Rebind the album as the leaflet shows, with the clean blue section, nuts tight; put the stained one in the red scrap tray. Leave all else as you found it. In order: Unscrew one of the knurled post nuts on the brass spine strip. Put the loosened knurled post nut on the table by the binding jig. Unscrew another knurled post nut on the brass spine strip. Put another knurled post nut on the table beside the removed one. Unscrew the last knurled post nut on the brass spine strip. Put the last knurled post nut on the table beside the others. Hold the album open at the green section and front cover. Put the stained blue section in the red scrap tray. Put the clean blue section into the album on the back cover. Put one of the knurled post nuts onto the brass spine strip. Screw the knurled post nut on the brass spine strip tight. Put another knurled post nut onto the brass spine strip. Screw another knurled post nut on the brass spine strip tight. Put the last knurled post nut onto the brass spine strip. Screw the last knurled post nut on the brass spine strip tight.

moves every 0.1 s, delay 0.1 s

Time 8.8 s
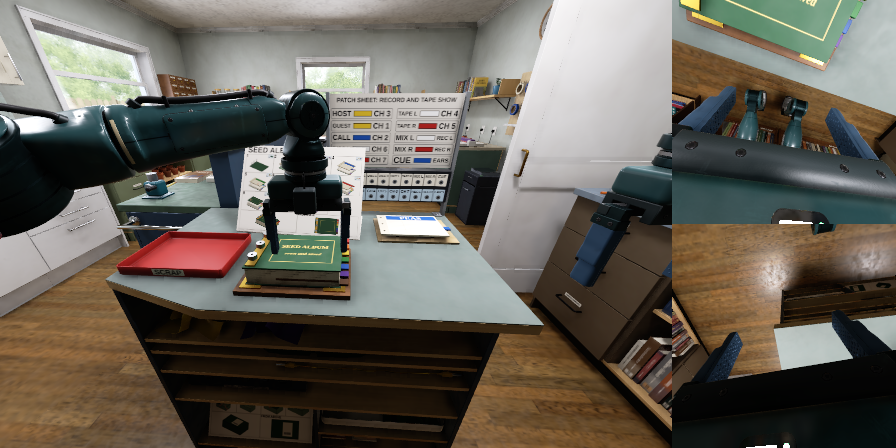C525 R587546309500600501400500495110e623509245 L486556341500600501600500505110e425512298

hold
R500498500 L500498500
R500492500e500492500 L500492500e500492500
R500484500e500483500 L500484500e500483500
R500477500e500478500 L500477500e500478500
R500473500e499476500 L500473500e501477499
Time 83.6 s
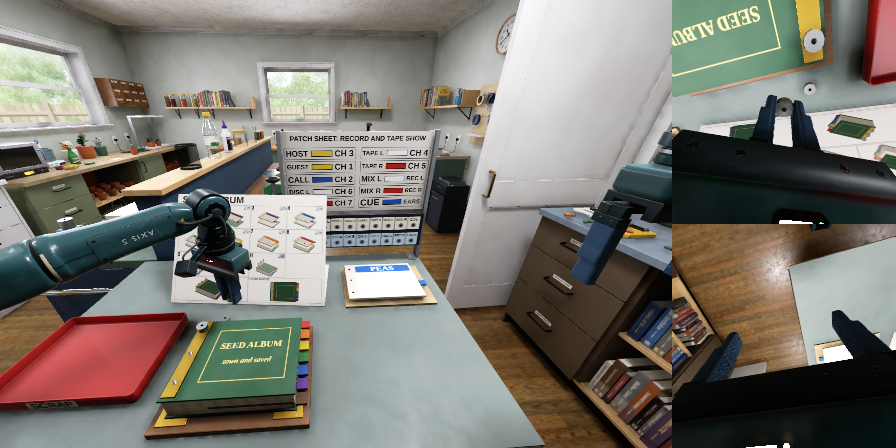C525 R587546309500600501400500495110e623508245 L439595351500600500412500548019e394545292

L503523510501555501500
L502527505501555501500
L500530501501554500500
L500528500501555500500
L499523500501553500500
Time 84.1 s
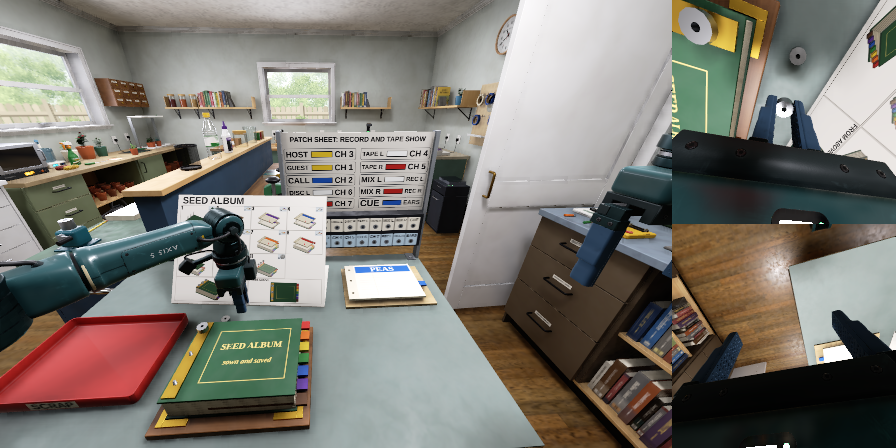C525 R587546309500600501400500495110e623509245 L440609356500600500504500600019e398552295

L500517500501540501500
L500514500500524501500
L501511500500512500500
L500510500500504500515
L500506500
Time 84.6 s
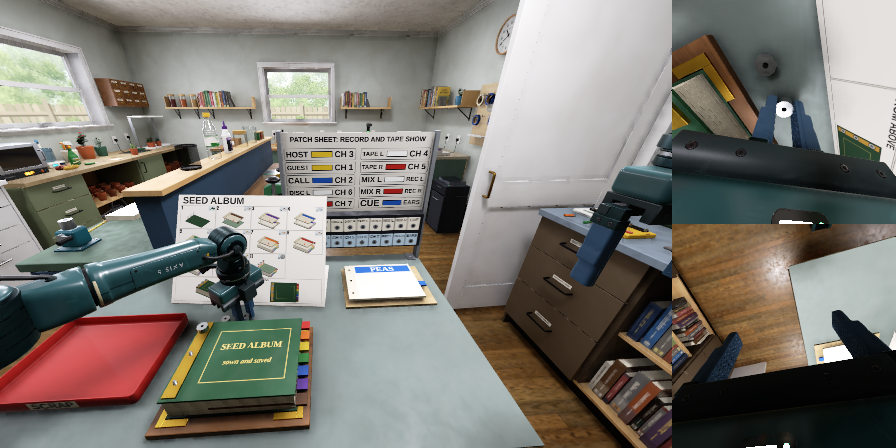C525 R587546309500600501400500495110e623509245 L441618356500600500554500584019e399555295

hold
hold
hold
hold
L500489500500514500500
L500476500500528500500
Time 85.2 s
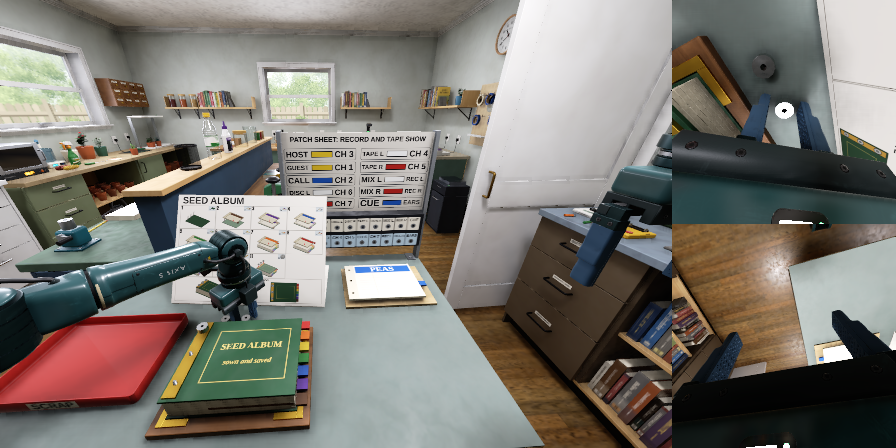C525 R587546309500600501400500495110e623509245 L441618356500600500555500584034e399555295

L500463500501535500500
L500457499500535500500
L498457497500535500500
L495463492500534501500
L489475482500534501500
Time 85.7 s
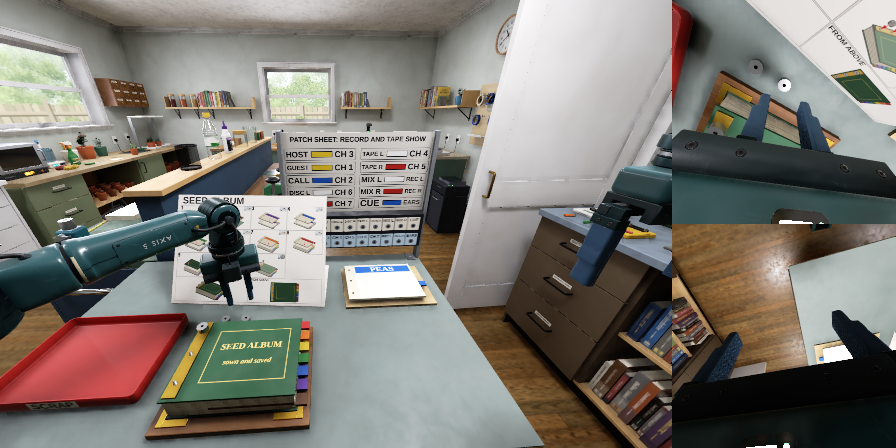C525 R587546309500600501400500495110e623509245 L440598355500600500594500535034e397547294

L484486472500534500500
L479494465500534500500
L478498464500535501500
L482500470500535501500e477499476
Re500498500 L488500479500532500500e484498482
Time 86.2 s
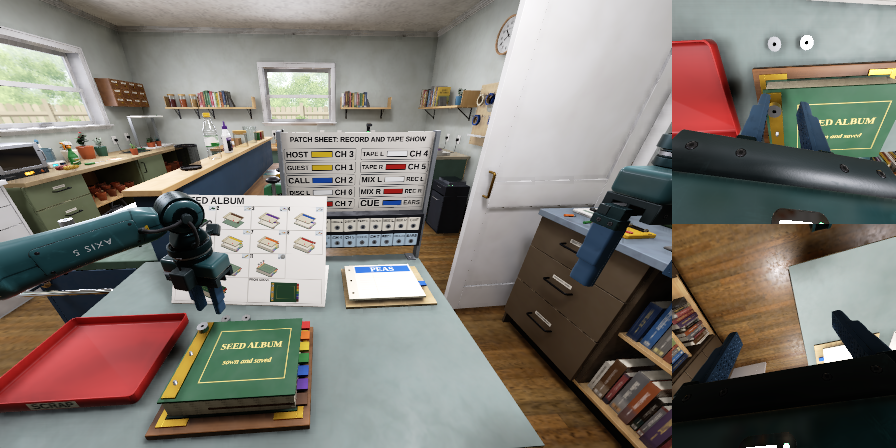C525 R587546309500600501400500495110e623509245 L431593339500600500596500472034e385545284

L494500489500520500500
hold
hold
hold
L500510500500501500500
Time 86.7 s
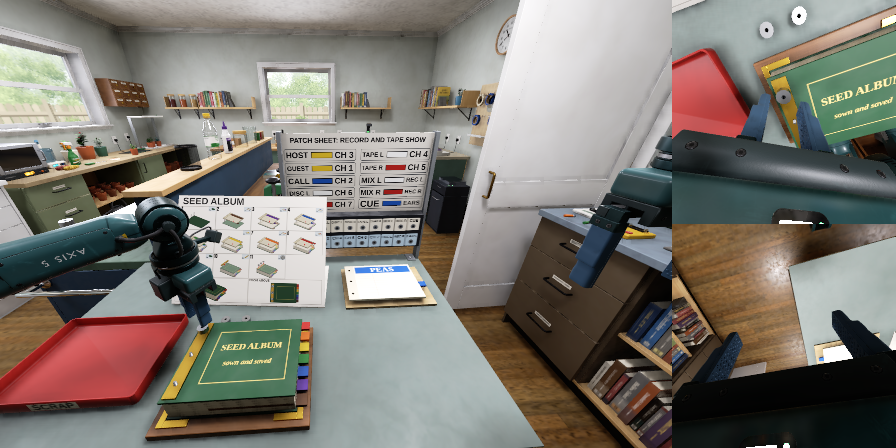C525 R587547309500600501400500495110e623509245 L429593335500600500587500450034e380545278

L500519501500502500500
L499522501499502500500
L500518500
L500510500500501500500
hold
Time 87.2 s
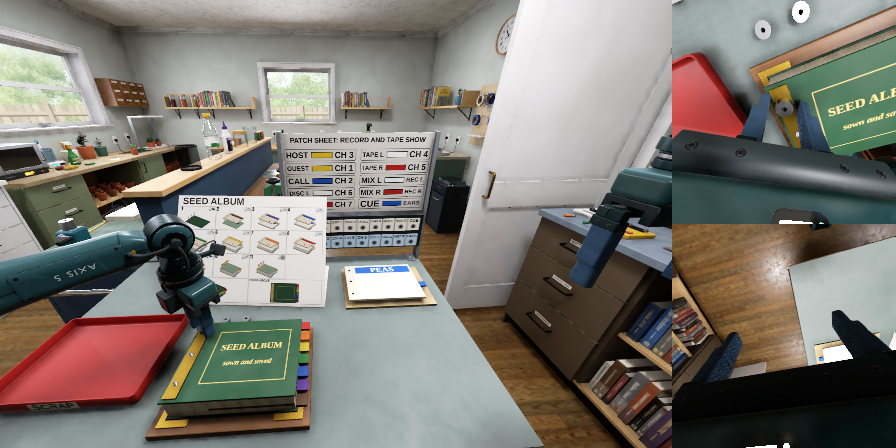C525 R587547309500600501400500495110e623509245 L429602335500600499585500448034e380548279

L500500500
hold
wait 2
L500500500500499500476
L500500500500495500500
L500500500500475500500
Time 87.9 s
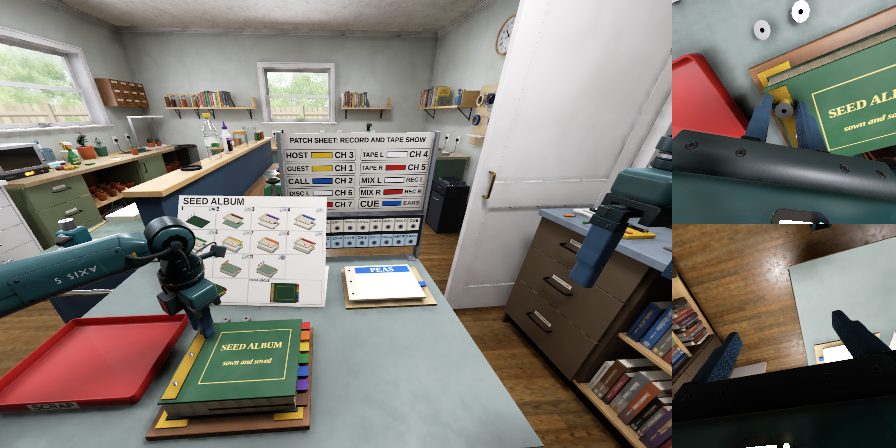C525 R587547309500600501400500495110e623509245 L429602335500600500586500449024e380548278

L500500500499453500500
L500500500499441499500
L500500500499439499500e499497500
L500500500500439499500
L500500500500439499500
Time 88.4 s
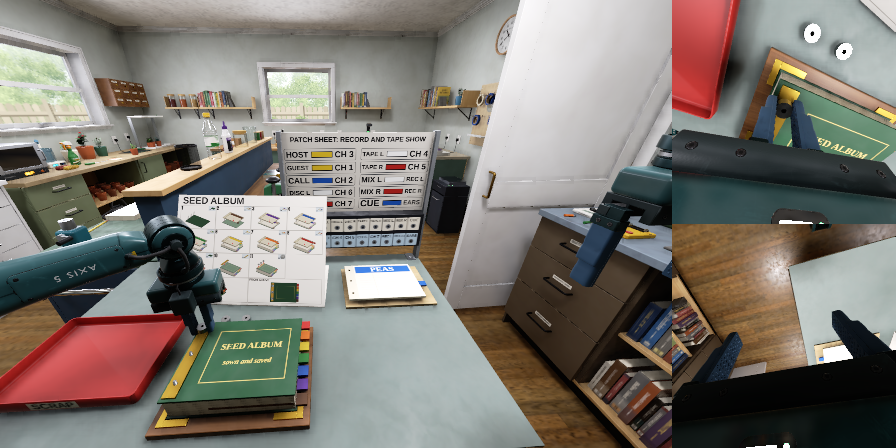C525 R587546309500600501400500495110e623508245 L429601335500600500589500545019e380547279

L501500500499438499500
L501500500499439499500
L501500500499439499500
L501500501500438499500e500499500
L501500501500439499500
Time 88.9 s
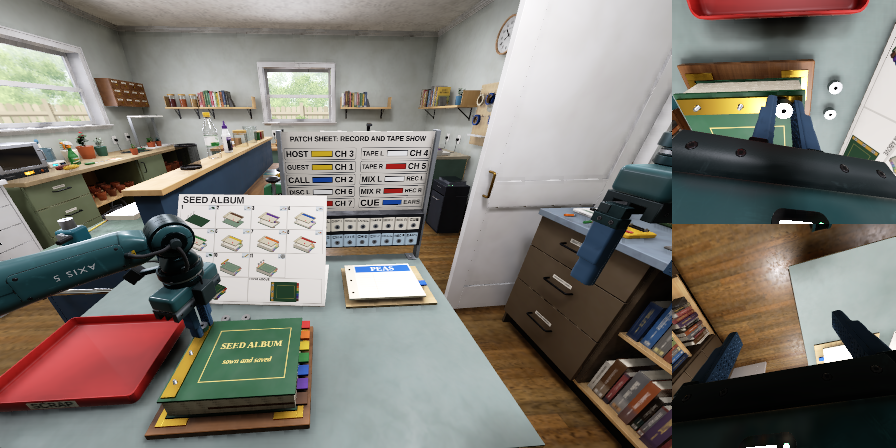C525 R587546309500600501400500495110e623508245 L429601335500600499509501600019e380548279

L501500501500439499500
L501500501500438499500
L501500501499438499500e500497501
L501500501499439499500
L501500502500439499500
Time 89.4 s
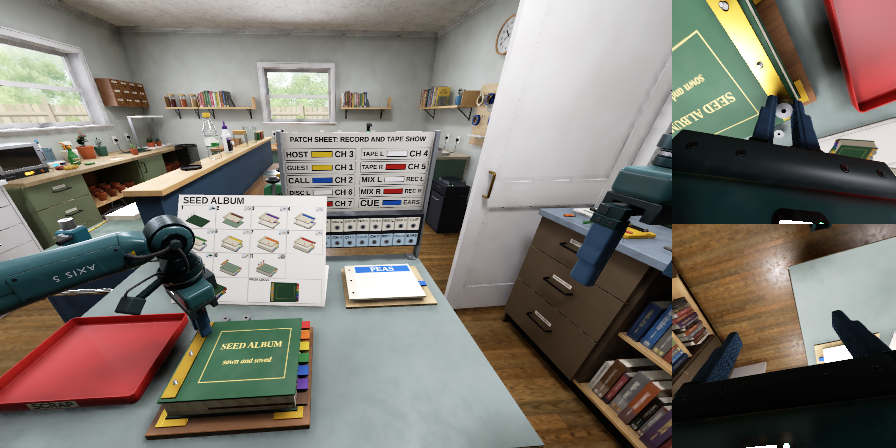C525 R587546309500600501400500495110e623508245 L429601335500600499409500541019e380547279

L500500502500440499500
L500500502500438499500
L500500502499438499500
L500500502500438499500e499498499
L500500502500439499500
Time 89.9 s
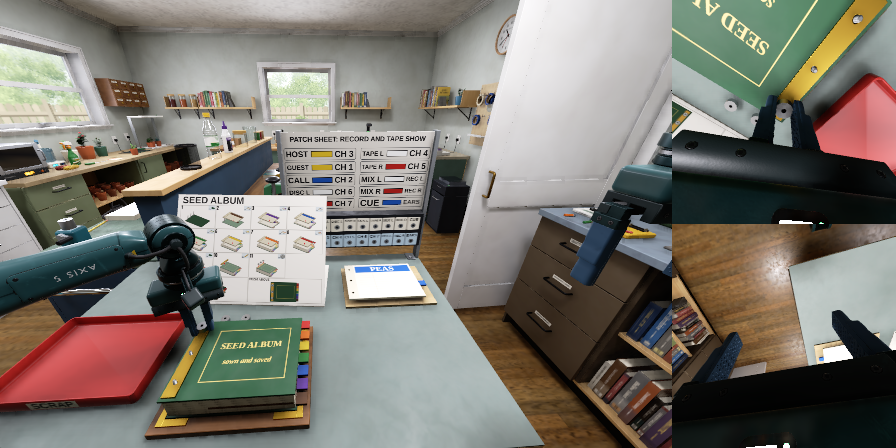C525 R587546309500600501400500495110e623508245 L429601335500600499423499436019e380548279

L500500502500439499500
L500500501500439499500
L500500501500438499500
L499500501499439499500e500497501
L499500501499444499500
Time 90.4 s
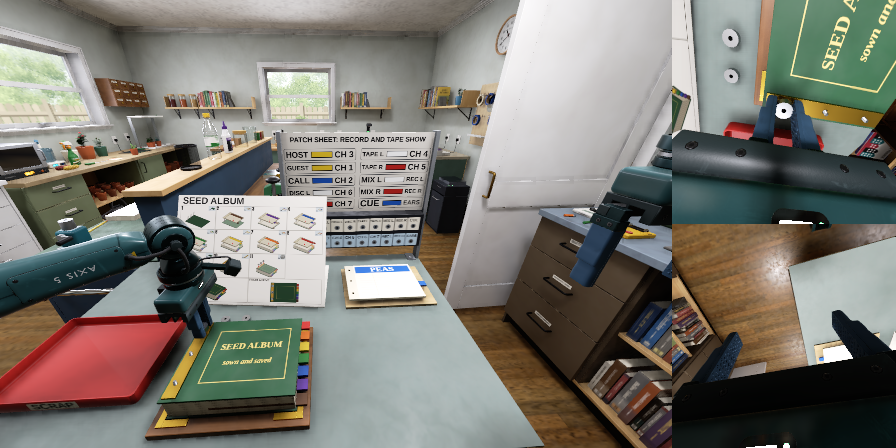C525 R587546309500600501400500495110e623508245 L429602335500600500513500401019e380548278

L499500501500463500500
L500500501500489500510
L500500501500522500507
L500500500500547500500
L500500499501559501500
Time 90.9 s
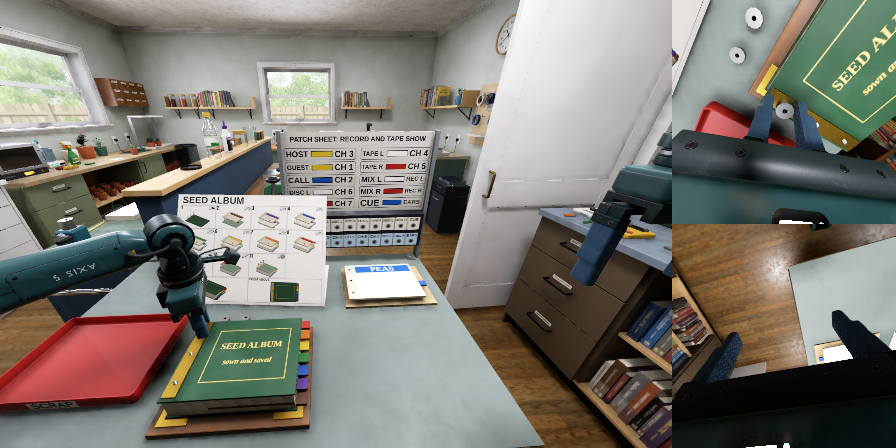C525 R587546309500600501400500495110e623508245 L429601335500600499522499403026e380547279

L500500500501561501500
L500500500501561501500
L500500500501562500500e500499500
L500500500501562500500
L499500500501561501500
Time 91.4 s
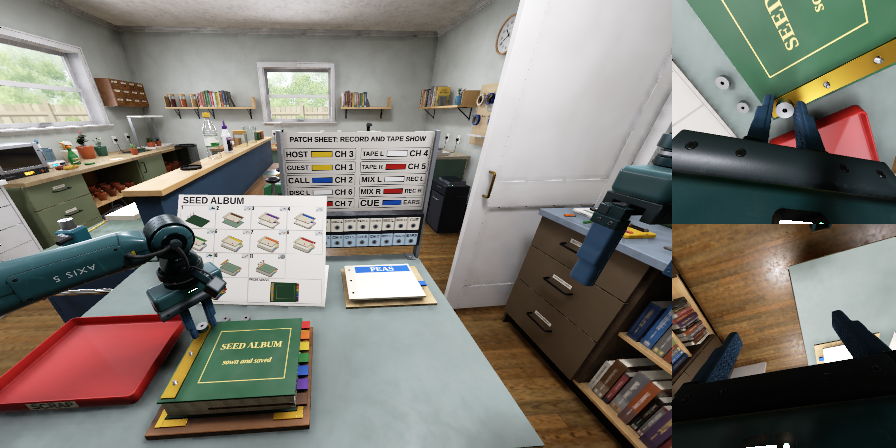C525 R587546309500600501400500495110e623508245 L429601335500600500429500430026e380548278

L500500500501561501500
L500500500501561501500e500497501
L500500500500560500500
L500500500500561500500
L500500500501562500500
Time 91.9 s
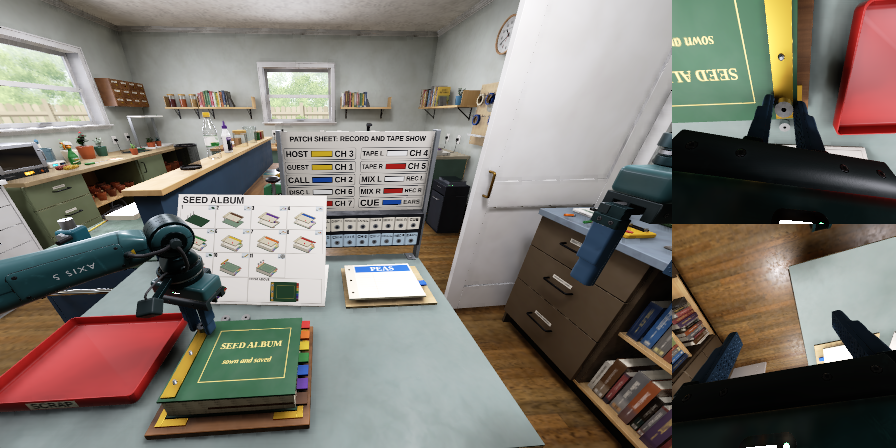C525 R587546309500600501400500495110e623508245 L429601335500600499410501543026e380547279

L500500500501562501500
L500500500501561501500
L500500500501561500500e500499500
L500500500501561500500
L500500500501561501500
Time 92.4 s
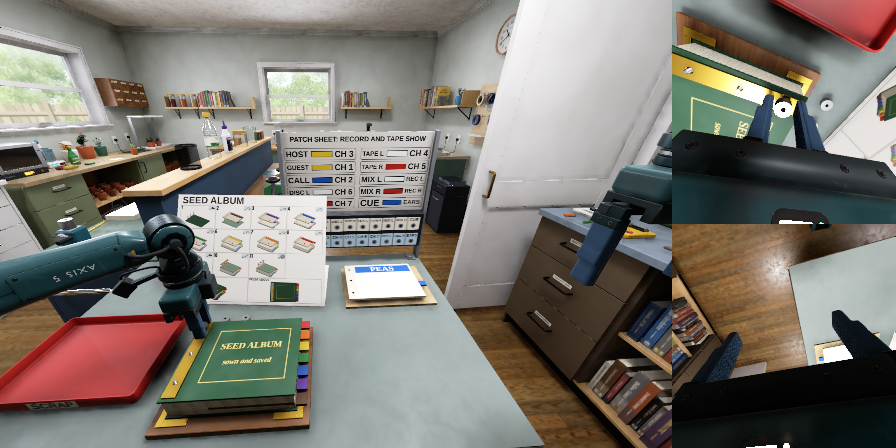C525 R587546309500600501400500495110e623508245 L429601335500600500489500599026e380548278

L500500500500562501500
L500500500500561501500
L500500500501561500500e500496501
L500500500501562500500
L500499500501561500500
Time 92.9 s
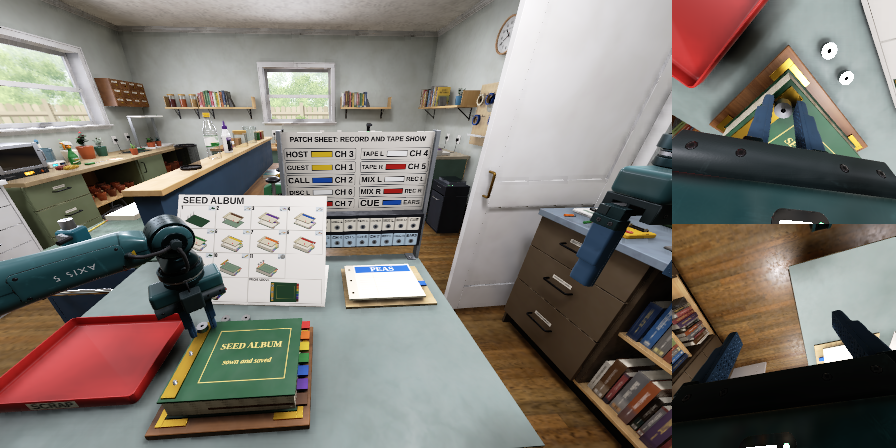C525 R587546309500600501400500495110e623508245 L429601335500600500590500543026e380547278

L500500500500561501500
L500500500500562501500
L500500500501558501500
L500500500501536500500
L500501500500514500500
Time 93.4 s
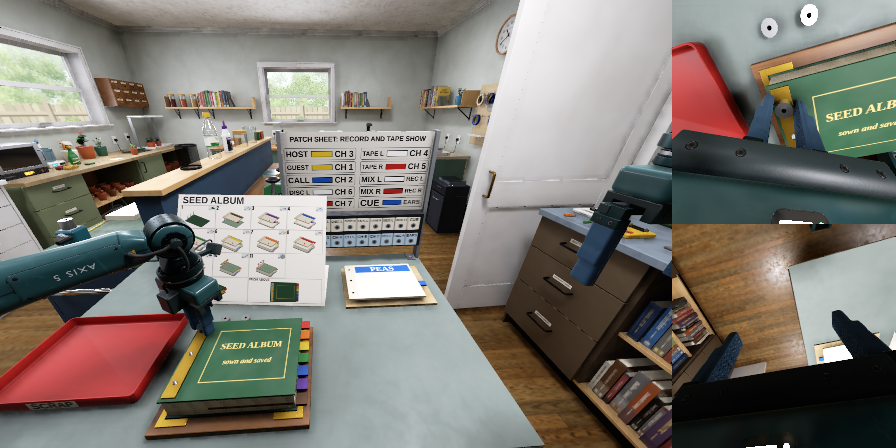C525 R587546309500600501400500495110e623508245 L429601335500600500588500452026e380548279

hold
L500500500
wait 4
L500500499
hold
hold
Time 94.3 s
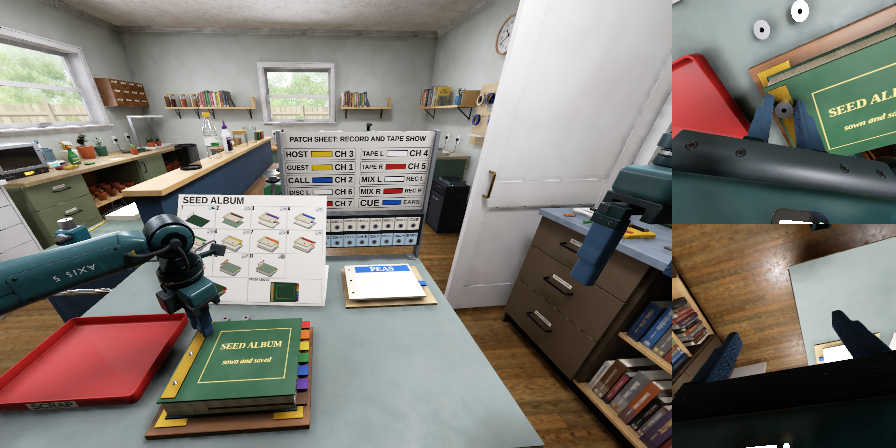C525 R587546309500600501400500495110e623508245 L429601335500600499585500448026e380548278

hold
L500500500500499500489
L500500500500495500500
L500500500500474500500
L500500500500452499500e500496501
L500500500499441499500
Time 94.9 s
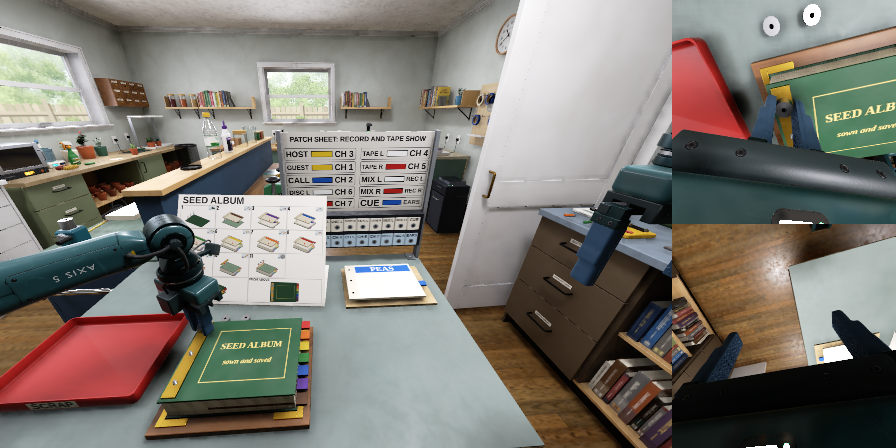C525 R587546309500600501400500495110e623508245 L429601335500600500598500482020e380547278

L500500500499440499500
L500500500499439499500
L500500500499439499500
L500500500499439499500
L500500500499440500500
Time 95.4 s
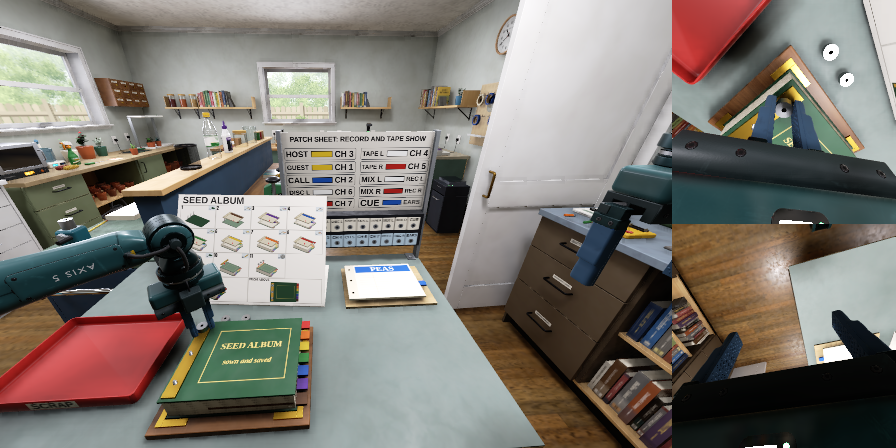C525 R587546309500600501400500495110e623508245 L429601335500600499560500580020e380548278

L500500500500439500500e500496501
L500500500500439500500
L500500500500438499500
L500500500499439499500
L500500500499439499500
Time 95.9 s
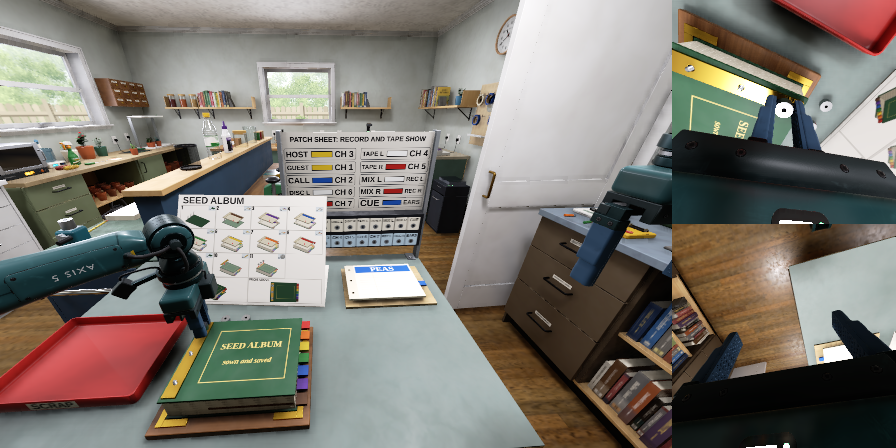C525 R587546309500600501400500495110e623508245 L429601335500600500454500589020e380547278

L500500500499439500500
L500500500499439500500
L500500500499440499500e500496501
L500500500500439499500
L500500500499439500500
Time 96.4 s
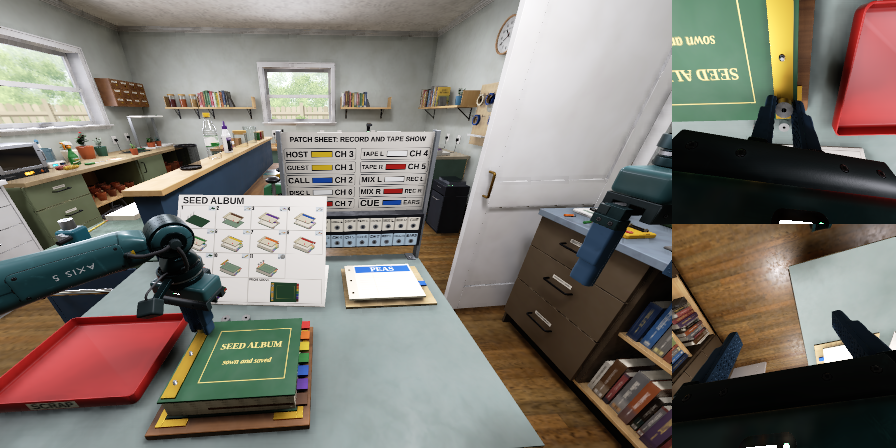C525 R587546309500600501400500495110e623508245 L429601335500600500400500498020e380547278

L500500500499439499500
L500500500499439499500
L500500500499439500500
L500500500499438500500
L500500500500439500500e500497501
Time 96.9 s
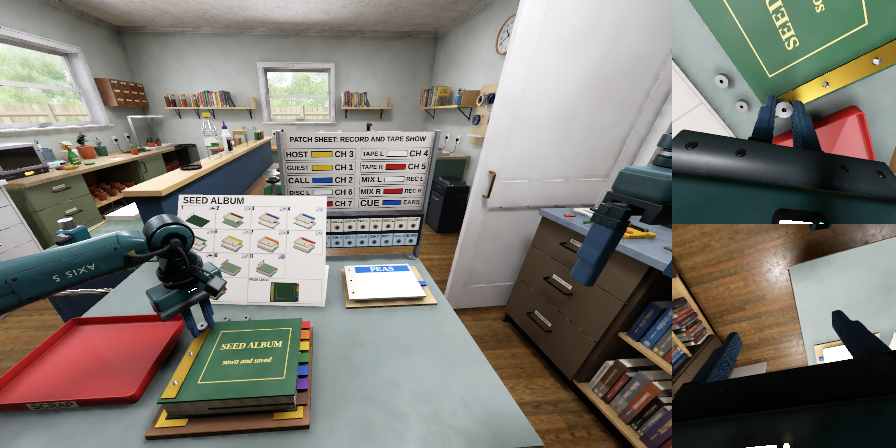C525 R587546309500600501400500495110e623508245 L429601335500600499458499409020e380548279

L500500500500439499500
L500500500500439499500
L500500500499443499500
L500500500499464499500
L500500500500490500510
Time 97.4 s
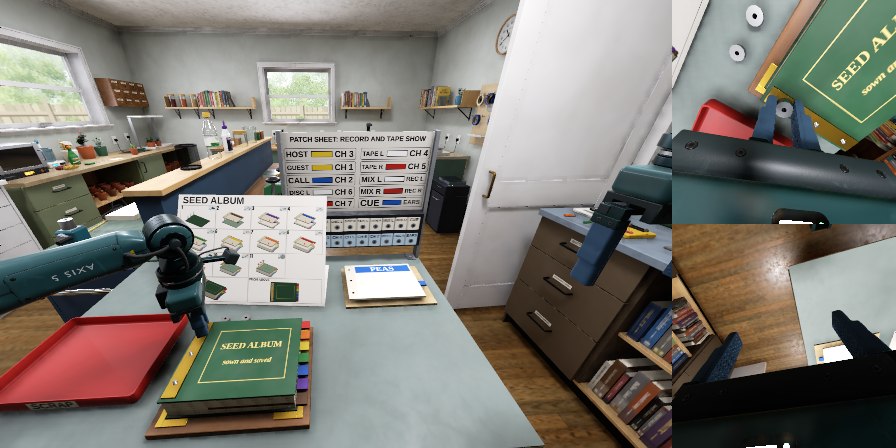C525 R587546309500600501400500495110e623508245 L429601335500600500552500414019e380547278

L500500500500521500507
L500500500500547500500
L500500500500559500500e500497501
L500500500501562501500
L500499500501562501500
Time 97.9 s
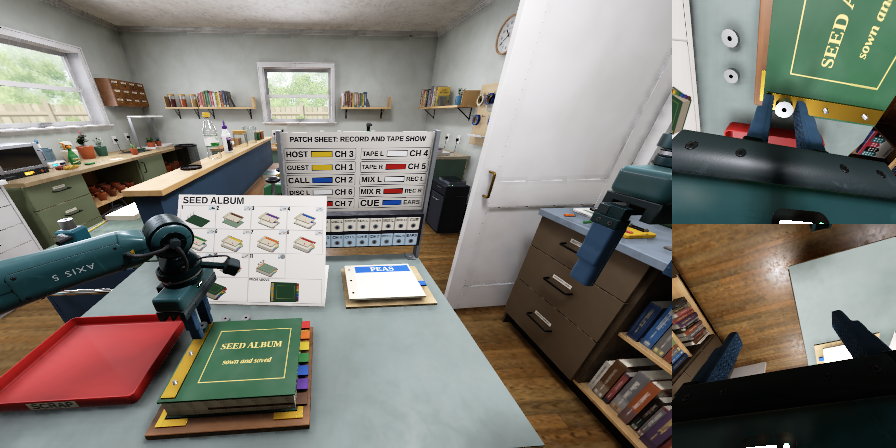C525 R587546309500600501400500495110e623508245 L429601335500600499477499403026e380547278

L500500500501561500500
L500500500501561500500
L500500500501561501500
L500500500501561501500
L500500500501562500500e500499500
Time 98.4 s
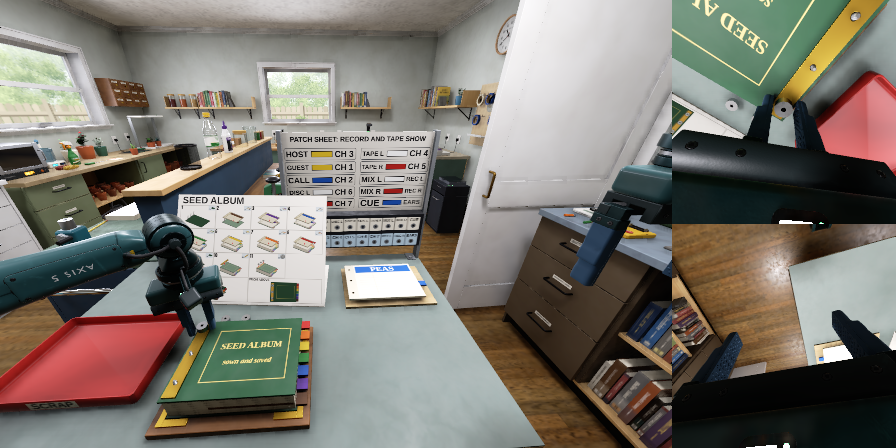C525 R587546309500600501400500495110e623508245 L429601335500600500403500477026e380548278

L500500500500562500500
L500500500501561501500
L500500500501561501500
L500500500501561500500e500497501
L500500500500561500500
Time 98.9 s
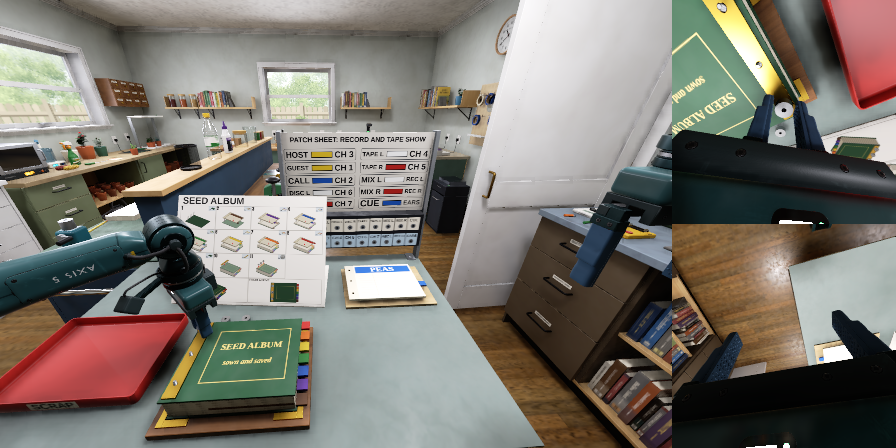C525 R587546309500600501400500495110e623508245 L429601335500600500438500578026e380547278

L500500500501561500500
L500500500501562500500
L500500500501561501500
L500500500501561501500
L500500500500560501500
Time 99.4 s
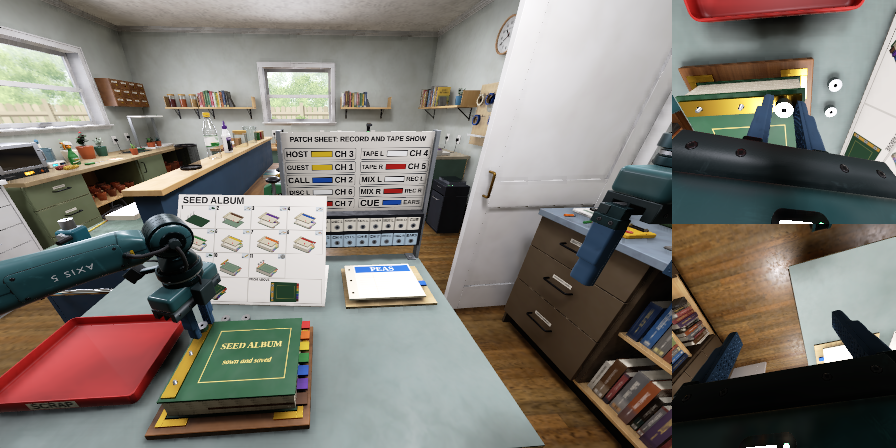C525 R587546309500600501400500495110e623508245 L429601335500600500544500590026e380548278

L500500500500561501500e500496501
L500500501501562500500
L500500500501561500500
L500500500501561501500
L500500500501561501500
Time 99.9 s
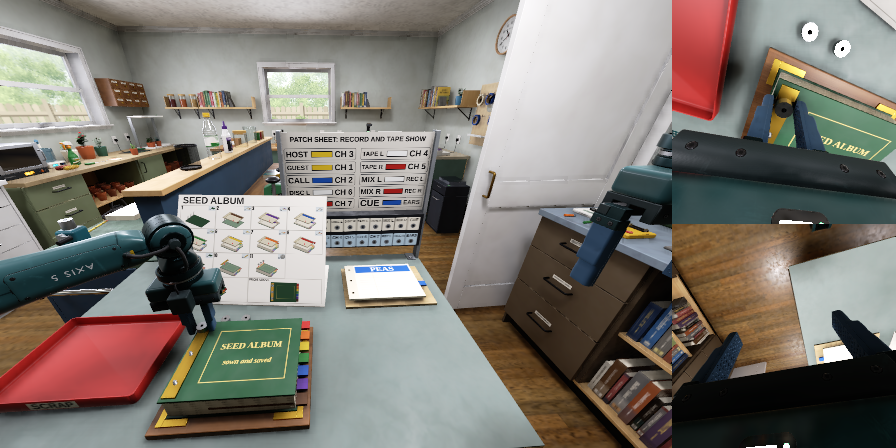C525 R587546309500600501400500495110e623508245 L429601335500600500600500500026e380547278

L500500500500558501500
L500500500500536500500
L500500500500514500500
hold
hold
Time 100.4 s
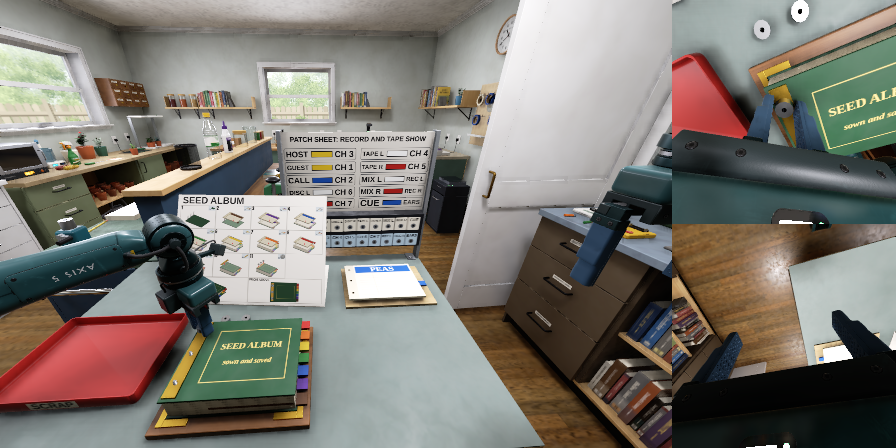C525 R587546309500600501400500495110e623508245 L429601335500600499585500448026e380548278

L500500500500499500489
L500500500500495500500
L500500500500474500500
L500500500500452500500e500496501
L500500500499441499500
L500500500499439499494
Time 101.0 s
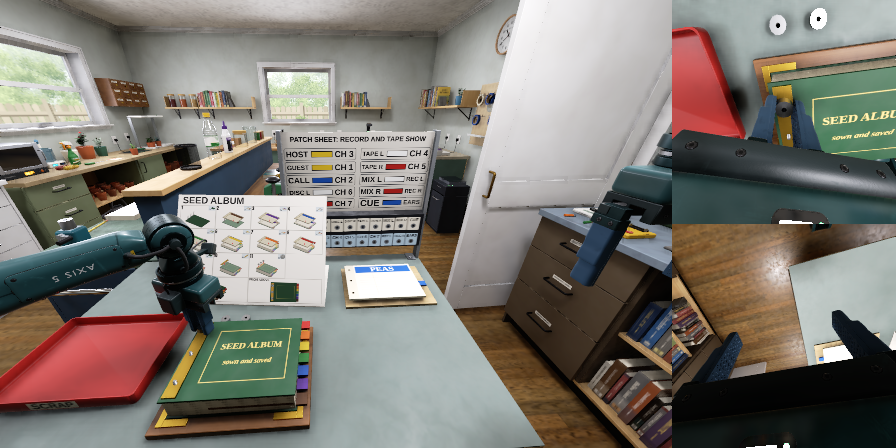C525 R587546309500600501400500495110e623508245 L429601335500600500598500481020e380547278

L500500500499439499500
L500500500499439499500
L500500500499439499500
L500500500500439500500
L500500500500438500500e500496501
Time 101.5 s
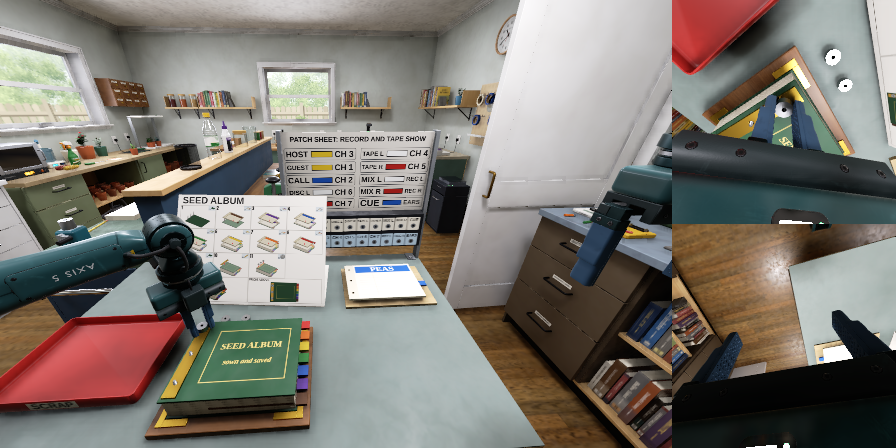C525 R587546309500600501400500495110e623508245 L429601335500600499561500580020e380548278

L500500500499440499500
L500500500499439499500
L500500500499439499500
L500500500499438500500
L500500500499439500500
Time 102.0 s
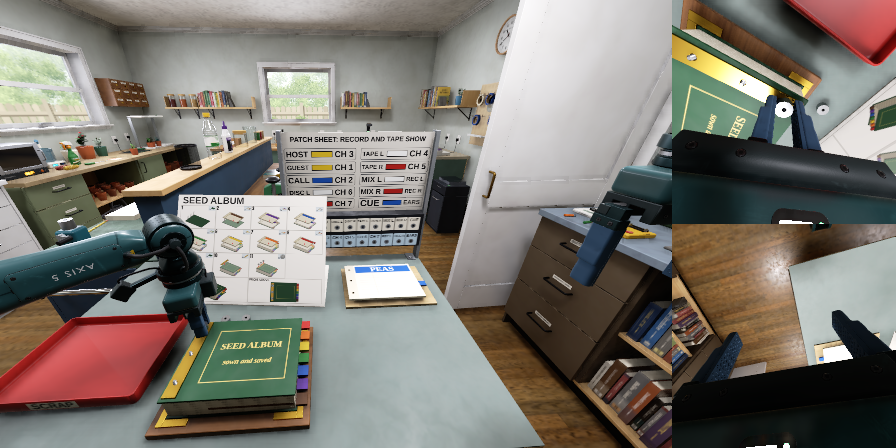C525 R587546309500600501400500495110e623508245 L429601335500600500445501584020e380548278

L500500500499439500500
L500500500499440499500e499496500
L500500500499439499500
L500500500499439499500
L500500500499439500500
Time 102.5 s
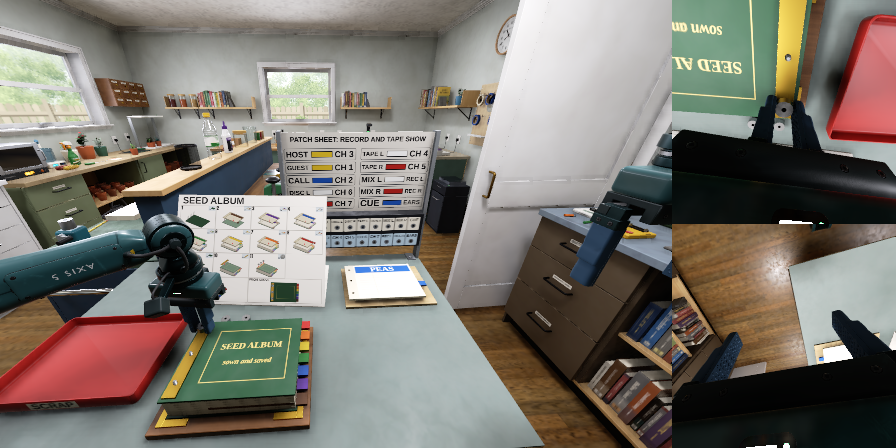C525 R587546309500600501400500495110e623508245 L429601335500600500400500498020e380547278

L500500500499439500500
L500500500500439499500
L500500500500439499500
L500500500499439499500e500497501
L500500500499439499500
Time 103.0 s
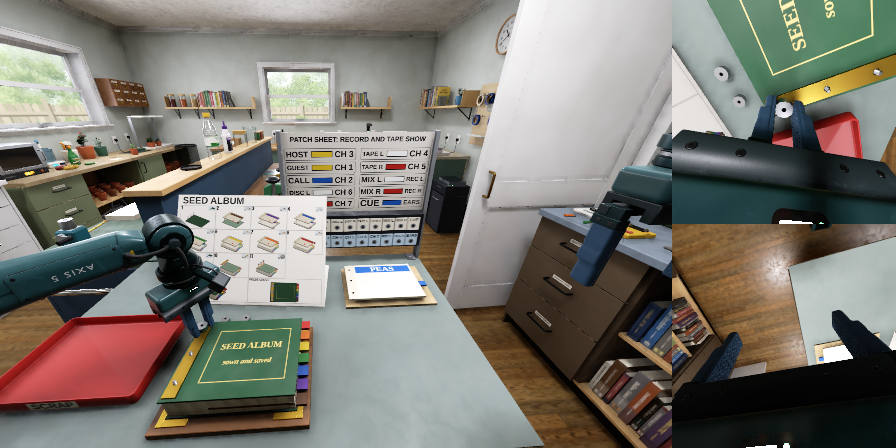C525 R587546309500600501400500495110e623508245 L429601335500600500468500405020e380547278

L500500500499439500500
L500500500499443500500
L500500500499463500500
L500500500500489500510
L500500500500522500506
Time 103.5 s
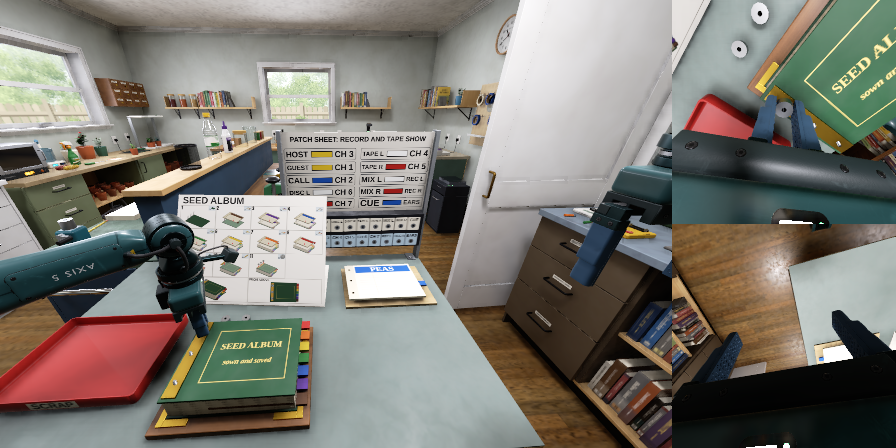C525 R587546309500600501400500495110e623508245 L429601335500600499553500415021e380547278

L500500500501547500500
L500500500501559500500
L500500500501561500500e500497501
L500500500500561501500
L500500500501561501500
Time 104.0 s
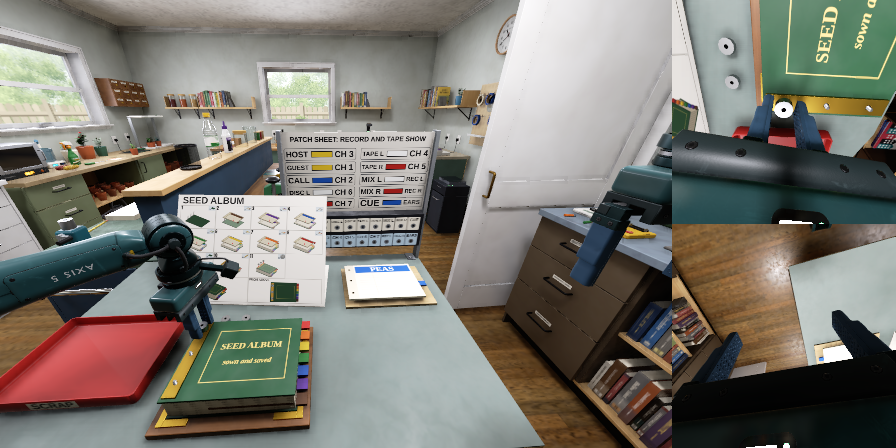C525 R587546309500600501400500495110e623508245 L429601335500600500467500406026e380547278

L500500500501562500500
L500500500501561500500
L500500500501561501500
L500500500501561501500
L500500500501561501500e500496501
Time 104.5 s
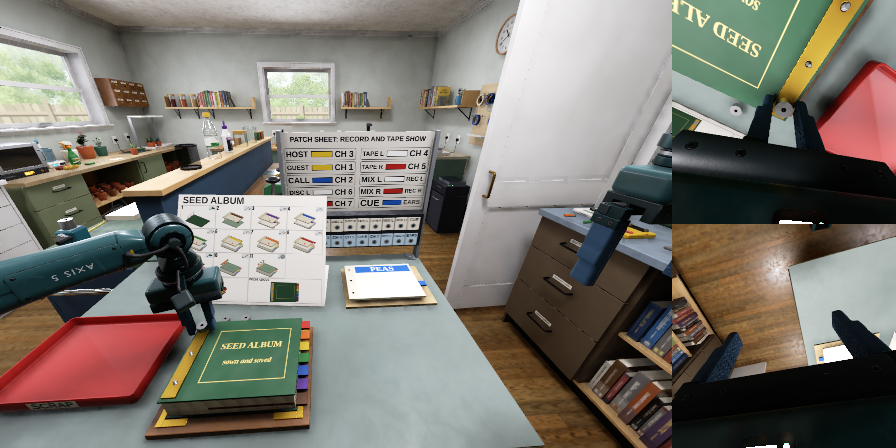C525 R587546309500600501400500495110e623508245 L429601335500600500401500488026e380548278

L500500500501562500500
L500500500500562500500
L500500500500561501500
L500500500501560501500
L500500500501561500500
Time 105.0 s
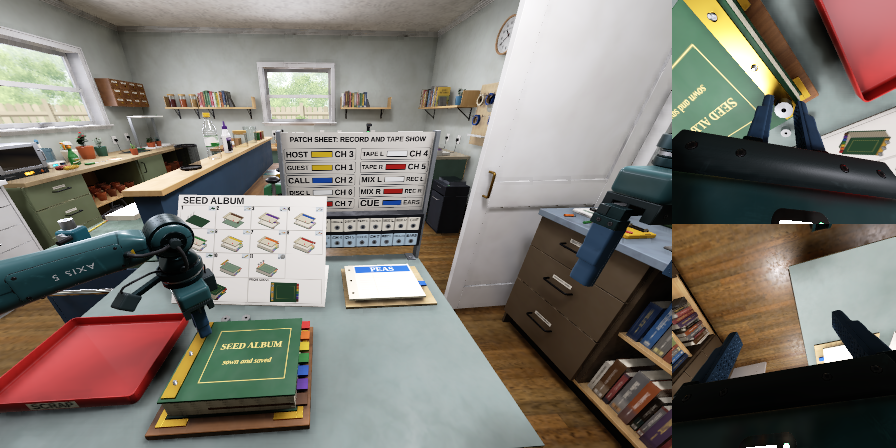C525 R587546309500600501400500495110e623508245 L429601335500600499447500585026e380547278

L500500500501562500500
L500500500501561500500e500497501
L500500500501561501500
L500500500501561501500
L500500500500562501500
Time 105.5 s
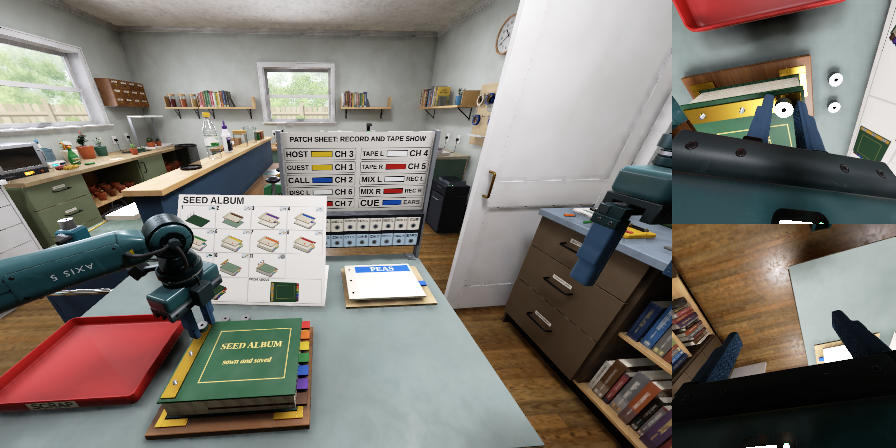C525 R587546309500600501400500495110e623508245 L429601335500600500553500585026e380547278

L500500500500562501500
L500500500500561500500
L500500500501560500500
L500500500501561500500e500496501
L500500500501558501500
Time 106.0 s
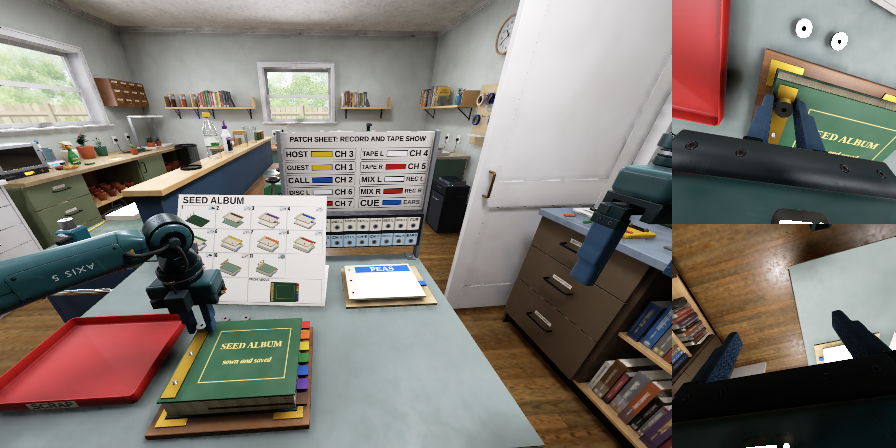C525 R587546309500600501400500495110e623508245 L429601335500600500600500501026e380548278

L500500500500537501500
L500500500500514500500
hold
L500500500500500500500
L500500500500500500489
